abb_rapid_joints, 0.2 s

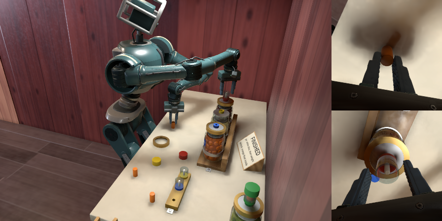R joints 97 -14 -89 52 -84 93 122, 483 131 238, -1 1 -100, -83 -56 0, 54. L joints 64 21 -102 131 58 -91 45, 212 38 45, -1 0 -100, 93 38 -1, 20. Torso joints 398. Base. Camera 595 -1185 791, -29 83 -47, 94 34 2
T_ROB_R: MoveAbsJ [96.7,-13.9,-89.4,52.0,-83.8,93.0,122.2], vmax, fine, tool0;
T_ROB_R: g_MoveTo 54.0;
T_ROB_L: MoveAbsJ [64.1,20.7,-102.1,131.4,58.4,-90.7,45.3], vmax, fine, tool0;
T_ROB_L: g_MoveTo 20.2;
Set_torso [397.6];
Set_base [0.0,0.0,0.0];

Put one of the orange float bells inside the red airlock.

T_ROB_R: MoveAbsJ [98.9,-12.8,-88.1,52.9,-82.7,95.0,122.3], vmax, fine, tool0;
T_ROB_L: MoveAbsJ [65.4,20.8,-99.9,132.8,61.1,-92.2,46.2], vmax, fine, tool0;
T_ROB_L: g_MoveTo 17.4;
